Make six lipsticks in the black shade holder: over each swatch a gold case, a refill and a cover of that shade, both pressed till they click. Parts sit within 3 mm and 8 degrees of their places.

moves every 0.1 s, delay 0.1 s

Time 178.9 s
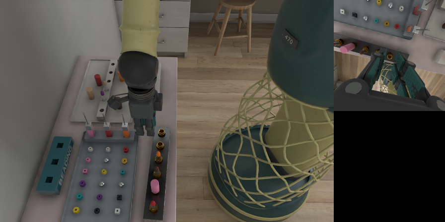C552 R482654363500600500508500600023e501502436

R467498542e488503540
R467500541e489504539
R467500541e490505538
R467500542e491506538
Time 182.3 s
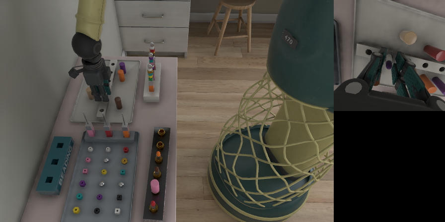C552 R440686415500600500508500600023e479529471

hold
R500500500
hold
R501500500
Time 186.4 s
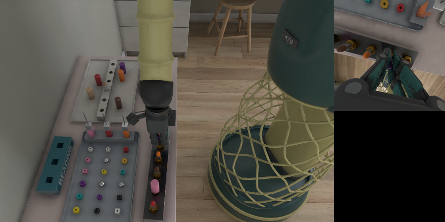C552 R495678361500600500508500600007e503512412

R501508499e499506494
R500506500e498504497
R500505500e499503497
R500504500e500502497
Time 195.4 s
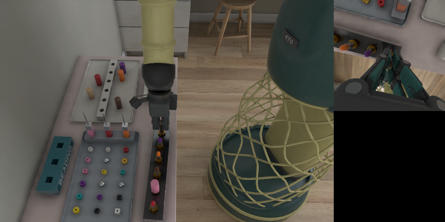C552 R496676374500600500508500600007e503507418

R500511500e499507491
R500510500e499507491
R500508500e499506492
R500506500e500504494
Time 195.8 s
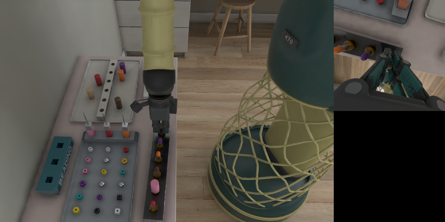C552 R496680374500600500508500600007e503510415

R500505500e500503495
R500504500e500503496
Re500502497
hold
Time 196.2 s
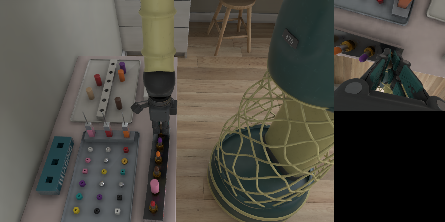C552 R496681374500600500508500600007e503511414

hold
R500501500
R500500500500500500516
hold
hold
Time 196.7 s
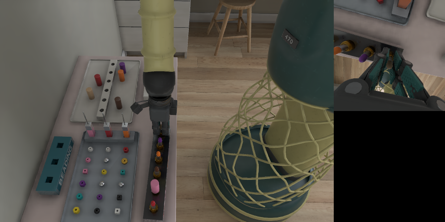C552 R496681374500600500508500600024e503511414

hold
R500498500500500500511
R500492500
R500484500
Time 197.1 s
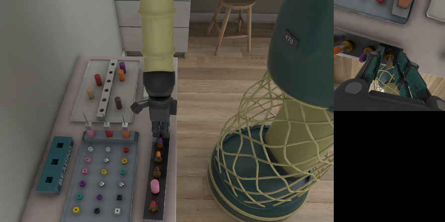C552 R496680374500600500508500600034e503510415

R498473502
R493466506
R480471514
R468480522e485497551
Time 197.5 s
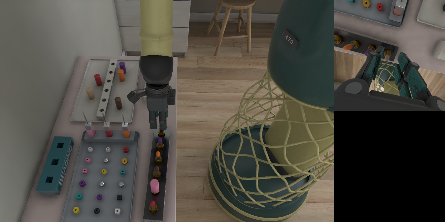C552 R492667377499600500508500600034e503502428

R459490527e480506551
R456497530e480510546
R456500531e482512542
R457500530501500500500e484513540
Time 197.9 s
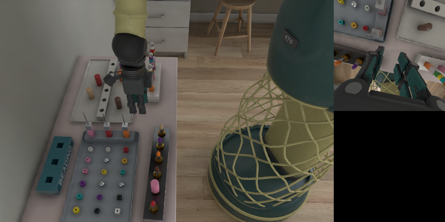C552 R473664389500600499508501600034e495506450

R457500530e486514538
R456501531e488514536
R456500530e490514535
R456500529e491515533
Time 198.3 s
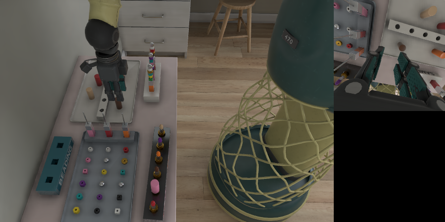C552 R454664402500600500508500600034e489513467

R456501530e491517530
R457504530e491518527
R460510528e490521522
R465517525
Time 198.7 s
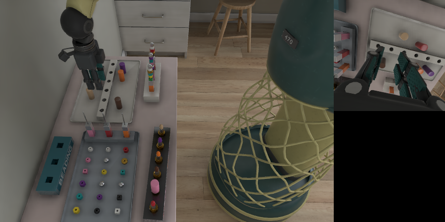C552 R435666415500600500508500600034e485521480

R473525518
R483529511
R492525505
R497516501
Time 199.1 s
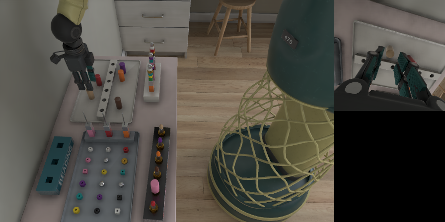C552 R426678421501600500508500600034e480531481

R501507500
hold
hold
R500499499
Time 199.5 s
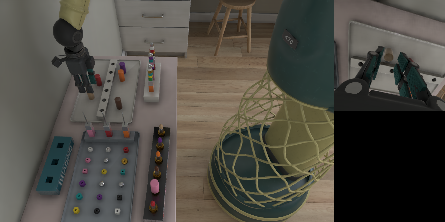C552 R427679421500600500508500600034e479532480

hold
hold
R500504500e498505503
R500509500
R500513500
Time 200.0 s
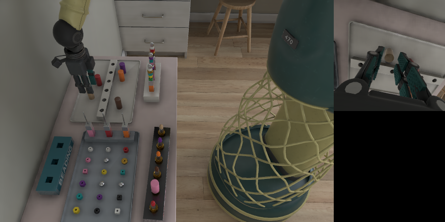C552 R426681421500600500508500600034e479533480

R500514499
R500511499
R500508500
R501505500
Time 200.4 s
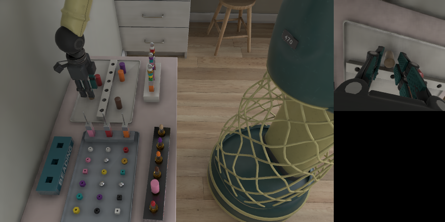C552 R426686421500600500508500600034e477537479

R501502500
hold
R500500500500500500466
hold
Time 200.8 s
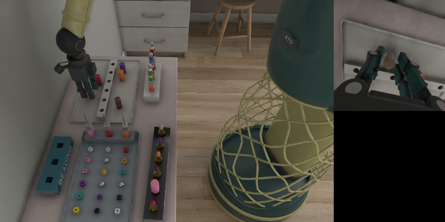C552 R426687421500600500508500600032e477537478

hold
hold
R501498499
R501491499
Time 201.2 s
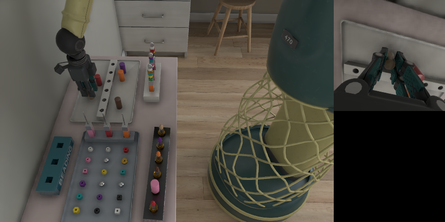C552 R426687421500600500508500600019e477537478

R502482499
R506470496e509481508
R512461492
R521463485
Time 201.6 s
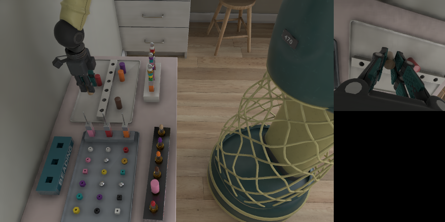C552 R429675420499600500508500600019e481528481

R529471479
R537481473e512476484
R542488470
R545493469
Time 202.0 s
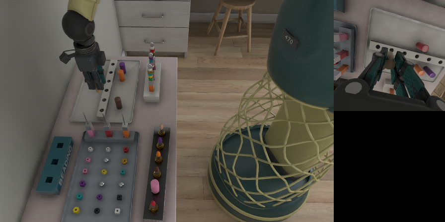C552 R444666409499600500508500600019e487516473

R546496469e511482469
R546497468e511484468
R546498469e512485465
R545497469e513485463
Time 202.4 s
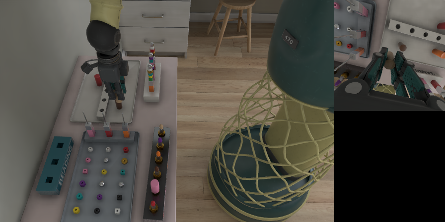C552 R464665396500600500508500600019e492508457

R546497468e515486462
R546497468e517487461
R545498469e518488462
R541498472e517490465
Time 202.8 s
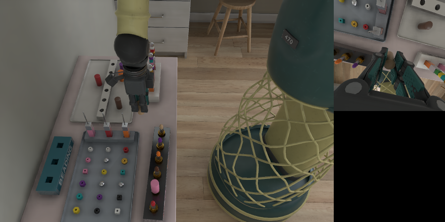C552 R484664382500600501508499600019e500502439

R535498476e516492471
R525498483e511495481
R515499490e506498490
R506500495e502499497
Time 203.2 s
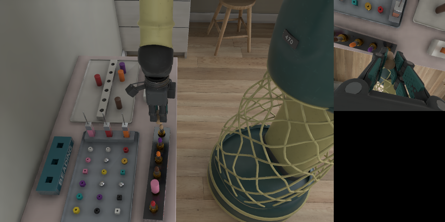C552 R496663374500600501508499600019e506500429

hold
R500500500
hold
hold
R500504500
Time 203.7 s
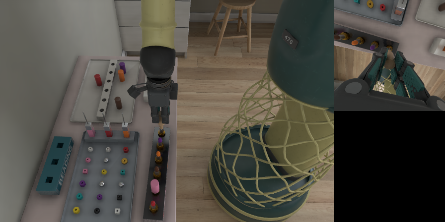C552 R496663374500600500508500600019e506500429

R500509500
R500513499
R500515499
R500516500
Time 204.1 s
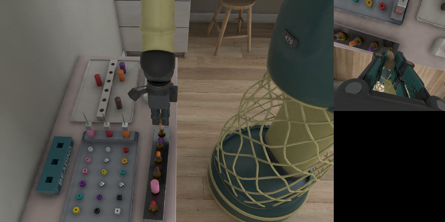C552 R496668374500600500508500600019e505503424

R500516500e497510487
R500514500e497509489
R500511500e498507490
R501509500e499505492
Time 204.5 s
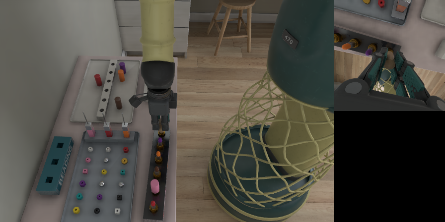C552 R496674374500600500508500600019e503507419

R501506500e500504494
R500504500e500502496
R500503500e500502497
Re500501498
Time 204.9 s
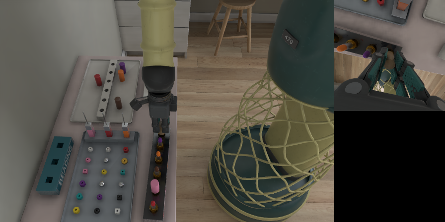C552 R496677374500600500508500600019e503508417

R500502500
hold
hold
R500501500
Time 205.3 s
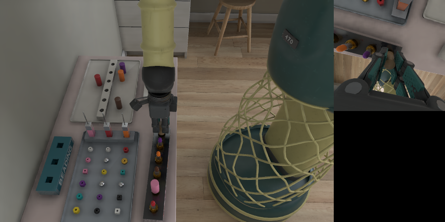C552 R496677374500600500508500600019e503508417

R500500500500500500514
hold
hold
hold
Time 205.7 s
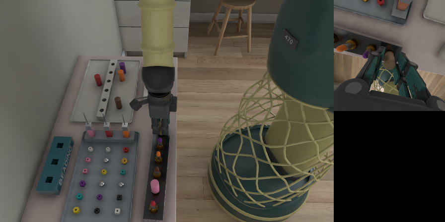C552 R496677374500600500508500600033e503508418

R500498500
R500492500
R500484501500501500500
R499472503500505500500e506481523
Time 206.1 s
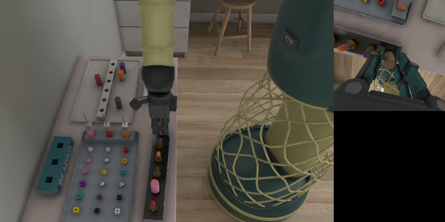C552 R496675374500600500508500600033e504506420

R497462506500509500500e508475533
R492459515500512500500e509473541
R488463525500513500500e508475544
R483471534500513500500e505481545
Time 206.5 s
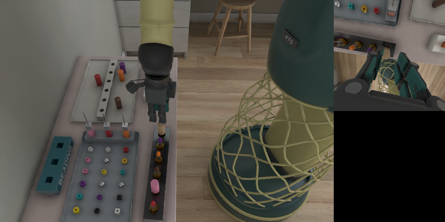C552 R494659379500600500522500597033e508494436

R479480540500513500500e503486544
R478489544500514499500e501492540
R477494546501514500500e500495536
R477497546501514500500e499497533
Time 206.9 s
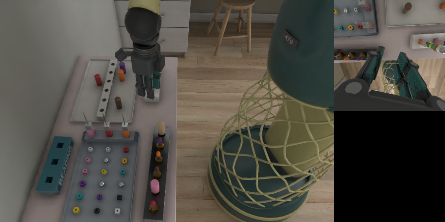C552 R485651397500600499542501591033e509490455

R477499546501514500500e500498531
R476500547501514500500e500500530
R476500547501514500500e500500530
R476501547501514501500e500501529
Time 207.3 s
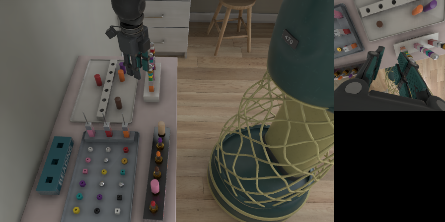C552 R474650417501600500560500580033e508490470

R477503546501514501500
R477506546501514500500
R477510545501514500500
R479518542501514501500e490513517
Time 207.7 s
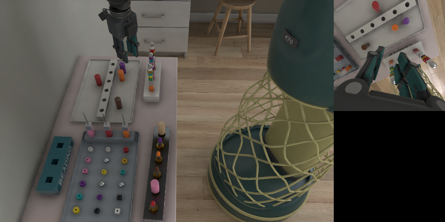C552 R464652437501600499576500565033e507493482

R481526539501514501500e485518512
R484533532501513500500e480521501
R488538524501513500500e477524492
R492539514501512501500
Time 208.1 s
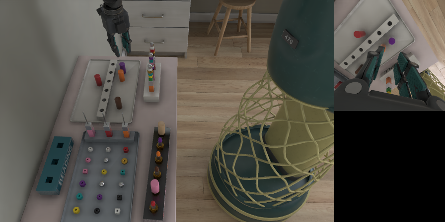C552 R456665453501600500588499548033e499502485

R496536507500510501500
R498526503500507501500
R500516501500504501500
R500506500
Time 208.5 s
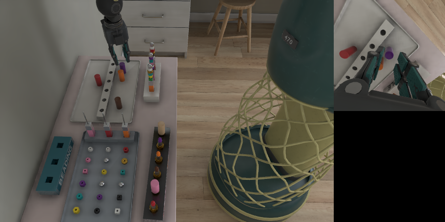C552 R454678457500600500593500536033e492510480

hold
hold
hold
R501505500
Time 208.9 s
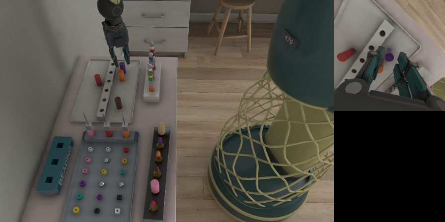C552 R454679457500600500594500535033e492510479

R501510501
R501513500
R500514500
R500512500
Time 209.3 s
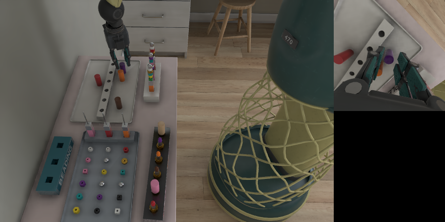C552 R454684457500600500594500535033e489514477

R500508500
R501505500
hold
hold
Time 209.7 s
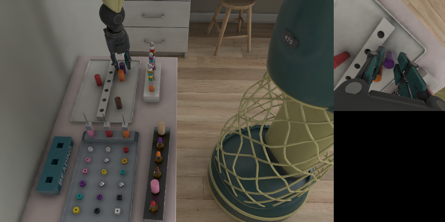C552 R454687457500600500594500535033e487516476

R500500499500501500467
hold
hold
hold
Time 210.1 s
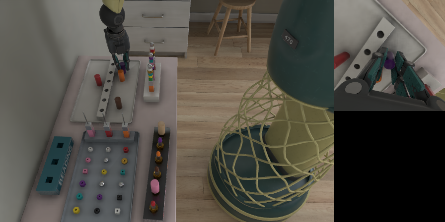C552 R454687457500600500594500534019e487516476

R501498500
R501491500e504494505
R500482499501499500500e509487508
R502468496500494500500e517477512
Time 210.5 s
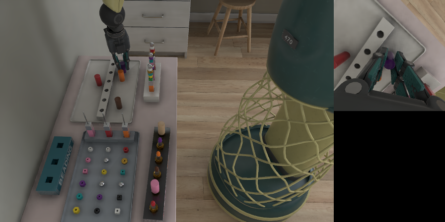C552 R454685457500600500594500535019e489514478

R504457491500489500500e524470516
R508456482500487500500
R512463472500486499500
R515472462500486499500
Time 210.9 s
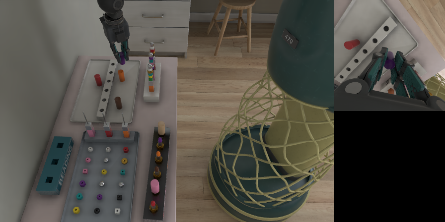C552 R457668451499600500587501549019e499501481

R518480455500485499500e511485480
R520488451500485500500e506491475
R521494450500485500500
R522498449499485499500
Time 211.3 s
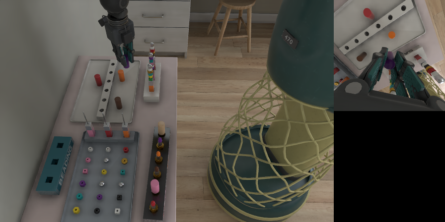C552 R465660432499600501574500567019e503496468

R522499448499485499500e500500469
R522500449499485500500e500501469
R522500449499484500500e501502469
R522500449499485500500e501503469
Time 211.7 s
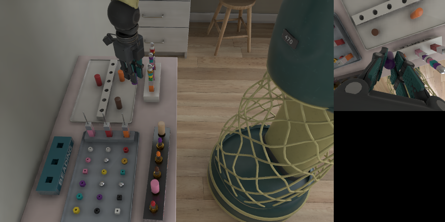C552 R475660410500600501556500583019e503496453

R521500449499485500500
R521500449499485500500
R522500449500485499500e501506471
R522500449500485499500e500508473
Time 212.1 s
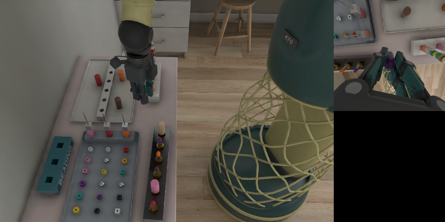C552 R484660387500600500536500593019e505497438

R521500450499485500500e501508473
R519502455499486500500
R517504462499488500500
R511507474499492500500
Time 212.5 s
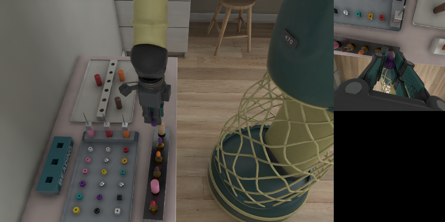C552 R493661367500600501515499599019e505501426

R505508486499495500500
R502505496
hold
hold
